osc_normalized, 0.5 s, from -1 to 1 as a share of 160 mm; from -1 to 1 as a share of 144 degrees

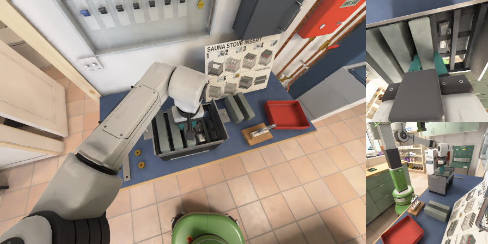R 692 187 200, 0 0 -100, 26 -97 0, 35. Camera 502 197 650, 41 1 -91, 3 -100 0

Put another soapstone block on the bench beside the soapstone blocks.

[0.002, 0.000, 0.109, 0.000, 0.000, 0.000, 0.54]
